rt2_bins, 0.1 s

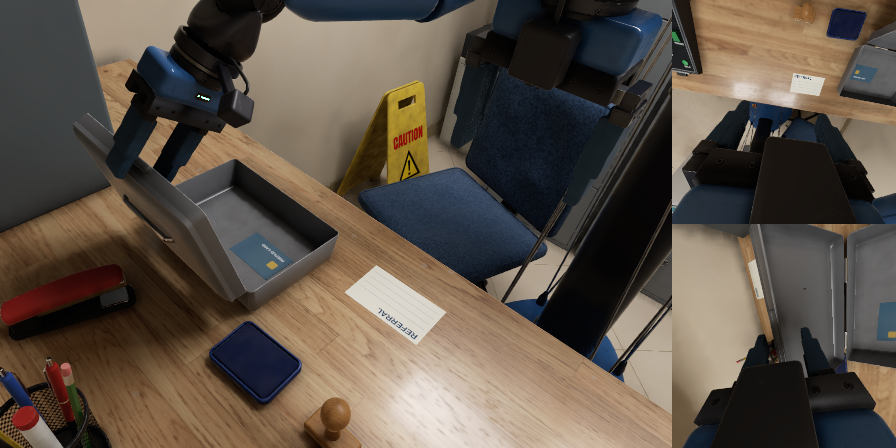R 806 -418 212, 55 -21 -81, -83 0 -56, 47. L 632 -93 319, 0 0 -100, 0 -100 0, 94. Camera 989 13 533, -57 -47 -67, -69 72 7

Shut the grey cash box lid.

0 122 129 126 128 128 128 127 128 128 128 128 128 128 0
